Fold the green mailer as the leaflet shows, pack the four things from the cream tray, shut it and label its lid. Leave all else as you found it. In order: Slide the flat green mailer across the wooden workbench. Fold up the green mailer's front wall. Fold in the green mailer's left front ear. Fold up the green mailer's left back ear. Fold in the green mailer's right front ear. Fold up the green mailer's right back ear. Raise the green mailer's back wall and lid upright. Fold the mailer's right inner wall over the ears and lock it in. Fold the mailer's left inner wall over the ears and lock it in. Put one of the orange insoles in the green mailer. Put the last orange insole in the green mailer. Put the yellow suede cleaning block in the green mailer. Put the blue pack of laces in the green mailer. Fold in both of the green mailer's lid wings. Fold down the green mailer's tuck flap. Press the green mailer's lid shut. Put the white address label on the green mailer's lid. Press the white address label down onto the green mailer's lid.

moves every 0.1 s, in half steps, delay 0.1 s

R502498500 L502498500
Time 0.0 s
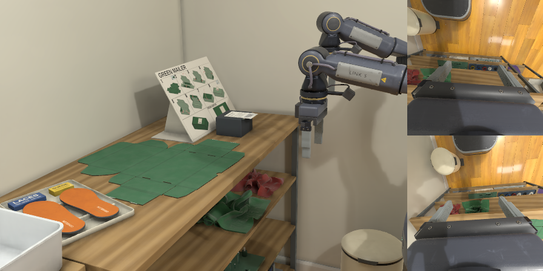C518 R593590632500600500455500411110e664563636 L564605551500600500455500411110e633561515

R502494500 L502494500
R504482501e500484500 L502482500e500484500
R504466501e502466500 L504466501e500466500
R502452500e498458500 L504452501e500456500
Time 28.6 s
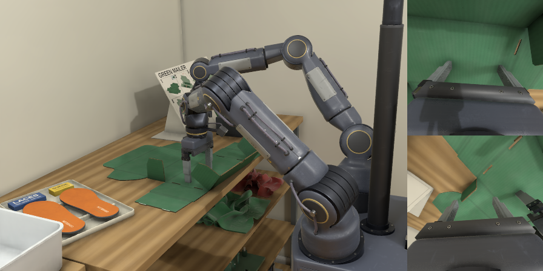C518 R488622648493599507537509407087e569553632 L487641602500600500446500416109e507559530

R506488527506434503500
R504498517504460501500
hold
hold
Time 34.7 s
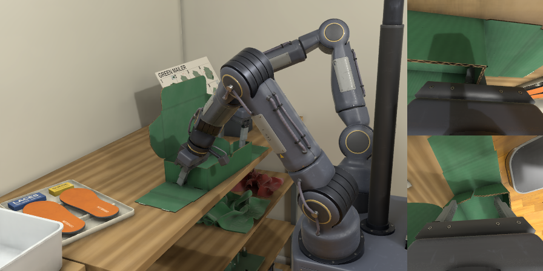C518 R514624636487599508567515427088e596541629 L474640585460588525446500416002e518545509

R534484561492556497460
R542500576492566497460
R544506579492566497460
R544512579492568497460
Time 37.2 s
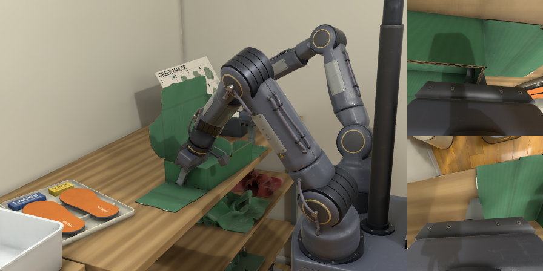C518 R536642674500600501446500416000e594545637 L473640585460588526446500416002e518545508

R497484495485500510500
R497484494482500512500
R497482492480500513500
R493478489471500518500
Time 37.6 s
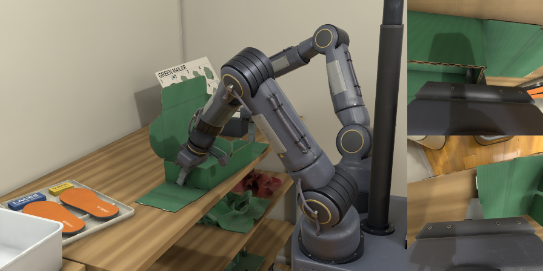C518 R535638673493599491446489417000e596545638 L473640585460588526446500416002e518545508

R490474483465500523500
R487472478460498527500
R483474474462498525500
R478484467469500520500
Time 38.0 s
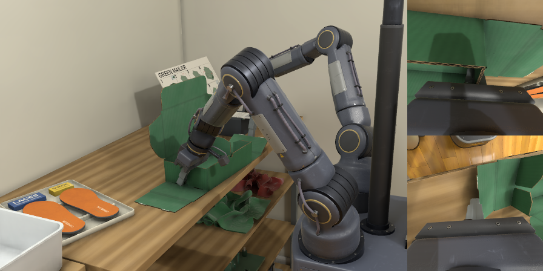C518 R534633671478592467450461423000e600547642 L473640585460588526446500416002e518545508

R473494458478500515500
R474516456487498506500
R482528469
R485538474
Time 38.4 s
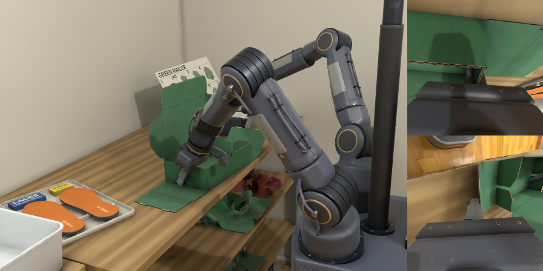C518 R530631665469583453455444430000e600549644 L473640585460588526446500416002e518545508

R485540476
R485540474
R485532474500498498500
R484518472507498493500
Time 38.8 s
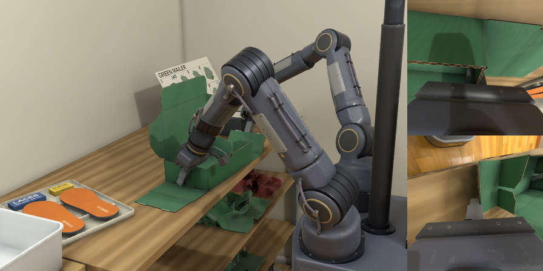C518 R529635663467582453456443431000e599550645 L473640585460588526446500416002e518545509

R482504467514500488500
R481488463521502491500
R479476463527504498517
R477464461534508505500
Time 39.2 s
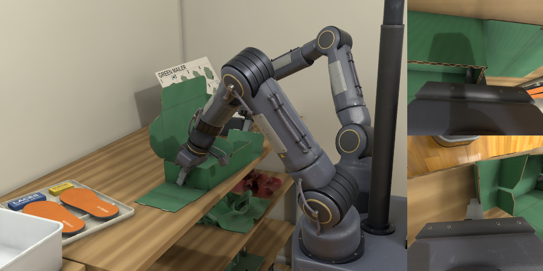C518 R527633661471588462452453426000e600547640 L473640585460588526446500416002e518545508

R482454469541512508535
R484454470545512510500
R485462474541510512500
R490476483525504507500
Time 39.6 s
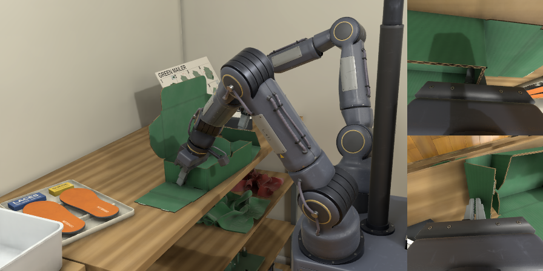C518 R523624653466594492448474419010e608539628 L473640585460588526446500416002e518545508

hold
hold
hold
hold
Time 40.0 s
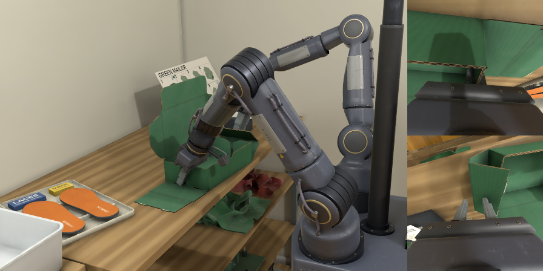C518 R521621651462593503447481417034e612538625 L473640585460588526446500416002e518545508

hold
R494490485520502505518
R484482472537504511527
R477480461542504516500
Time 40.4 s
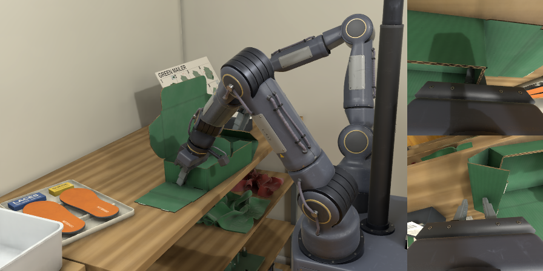C518 R520620650460591512446488417036e613538624 L473640585460588526446500416002e518545508

R475488458538502519500
R475500458522500513500
R477516461507500505494
R482530471
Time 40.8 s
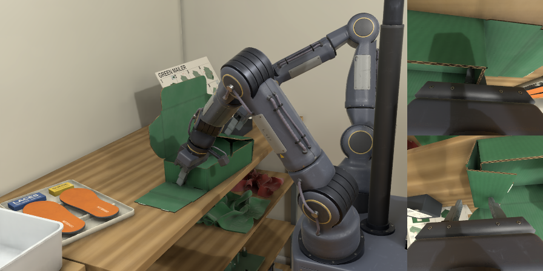C518 R515619641451581532445500416061e615537622 L473640585460588526446500416002e518545509

R487538480498498498474
R493544489
R499546494500500500477
R504546503
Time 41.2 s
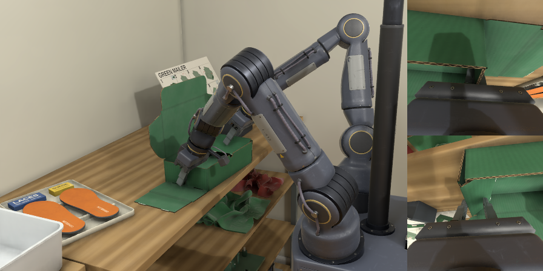C518 R513626637452582531446500416036e608537623 L473640585459588526446500416002e518545509

R507544509500500500486
R505536511
R499530508
R499520508
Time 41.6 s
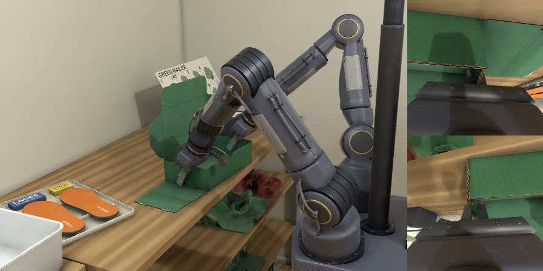C518 R514633639450581532445500416011e604538624 L473640585459588526446500416002e518545509

hold
R499510504498500498497
hold
R499514504
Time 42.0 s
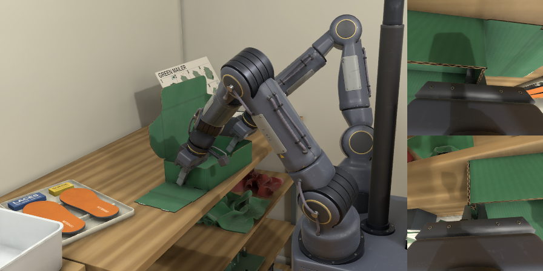C518 R513634639451581532446500416009e603538624 L473640585459588526446500416002e518545509

R499522506
R497528506
R497534506
R497532506498500498503
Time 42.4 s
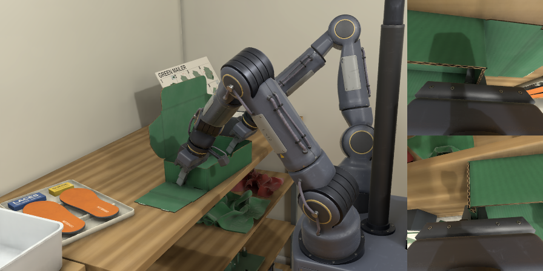C518 R513635639451581532445500416009e602538624 L473640585459588526446500416002e518545509

R499528504498500498497
R499530504
R499532504
R499534504
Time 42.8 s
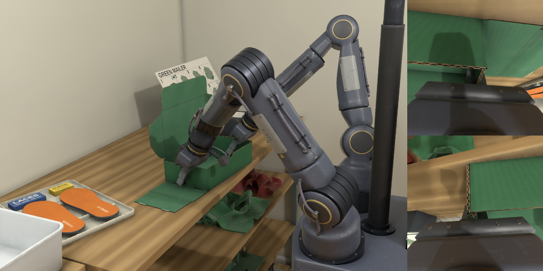C518 R513637639451581532445500416011e601538624 L473640585459588526446500416002e518545509

R499532506
hold
R497530506500498500508
R497530506
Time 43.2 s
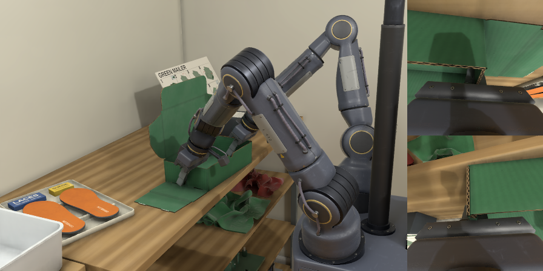C518 R513637639452582531445500416009e600538625 L473640585459588526446500416002e518545509

hold
hold
hold
hold
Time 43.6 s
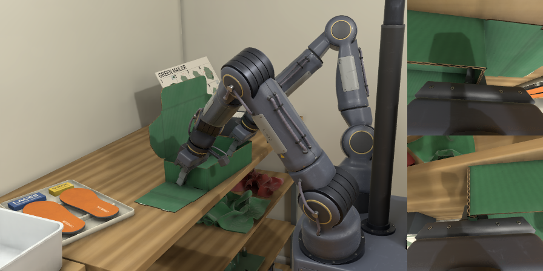C518 R513638639453583531446501416009e599538625 L473640585459588526446500416002e518545509

R495520505501500506510 L502514498498500500510
R495514503501500504503 L504508499498500500522
R495514503501502504500 L506502497
L508496497
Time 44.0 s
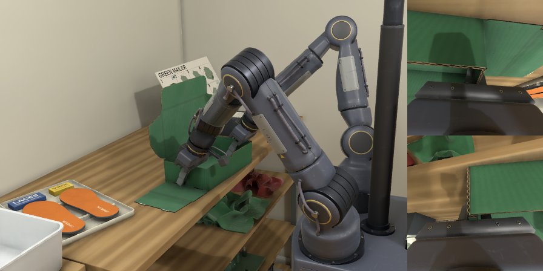C518 R513638639454583530446500416019e600539625 L473640585459588526446500416002e518545509

hold
L500490500
L503456496495500493500
L509420491490500485500
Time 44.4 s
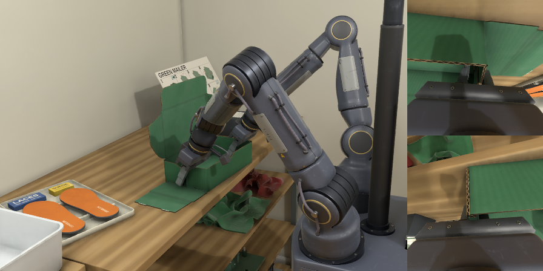C518 R513638639453583529446499416012e600539625 L474638585460588525446499416024e519545508

L510406485487500478500
L505410476485500476485
L482446451487500478500
L458484426489500480476e486510470
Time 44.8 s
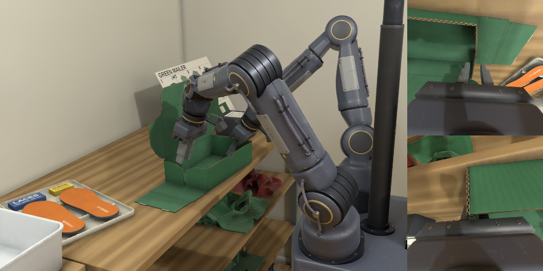C518 R513638639453583529446499416012e600538625 L476620581472594517446499416024e522543502

L445510414488500482500
L445522414488500484500
L447532416488500484500
L447540418490500483500
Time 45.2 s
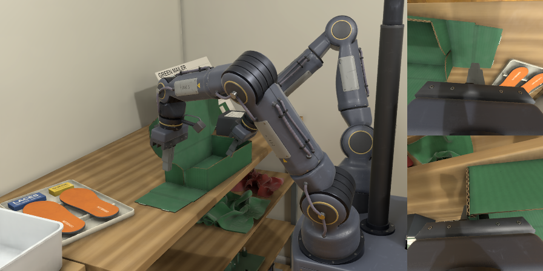C518 R513638639453583529446498416012e600538625 L466620564485598509446499416000e518545497

L448548422490500483500
L453554429488500484500
L470560454491500491500
L487562480
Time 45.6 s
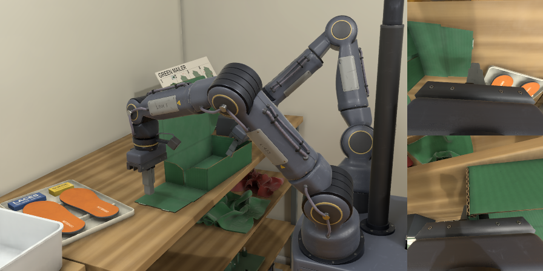C518 R513638639453583529446499416012e600538625 L454632546499600500446500416000e511551495

L497540494
hold
hold
hold
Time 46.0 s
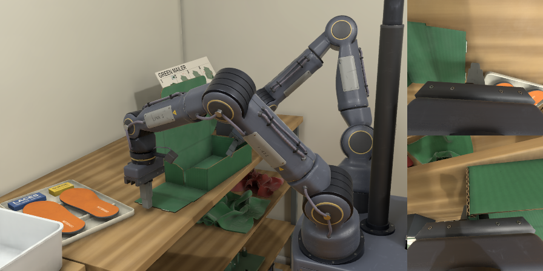C518 R513638639453583529446499416012e600538625 L453639544499600500446499416000e508553495

L500500502
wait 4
L498502500
hold
hold
hold
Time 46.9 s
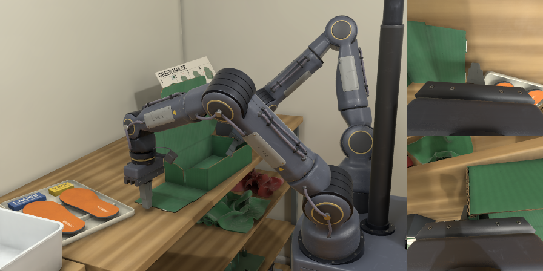C518 R513638639453583529446499416012e600538625 L453639545499600500446499416000e507554496

L501506504
L503512508500500498500
L505514511
L505512511
L507508511
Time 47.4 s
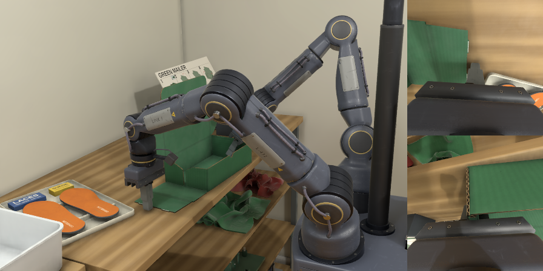C518 R513638639453583529446499416012e600538625 L453641546500600500446500416000e506554496

L508502513500500498500
L507494511502500498500
L503488505504500499500
L502484502511500493500
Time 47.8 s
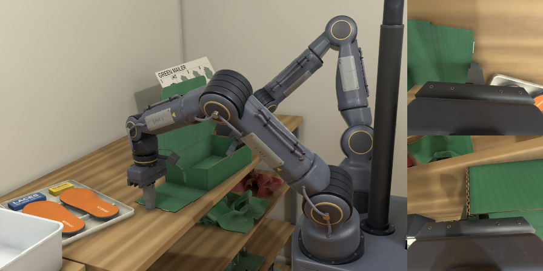C518 R513638639453583529446499416012e600538625 L454642548500600500446500416000e506555497

L502484502515500490500
L503484505518500488500
L503484506520500487500
L507480509526500483500e490516466
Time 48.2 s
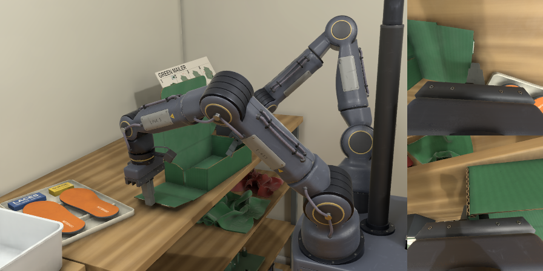C518 R513638639453583529446498416012e600538625 L455638548507599510446512417000e506555494

L508474513535500479500e487520462
L511472520540500473500
L517474525540500475500
L522484533531500480500
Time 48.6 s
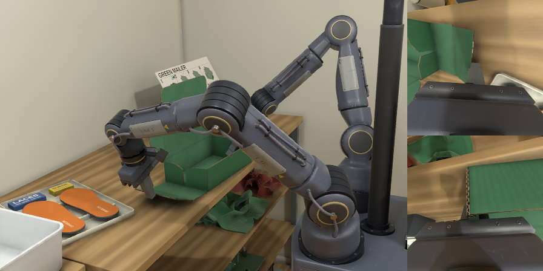C518 R513638639453583529446498416012e600538625 L456633550522592534451540423000e504559486

L527496540522500485500
L527516542511502491500
L521534535
L517540525
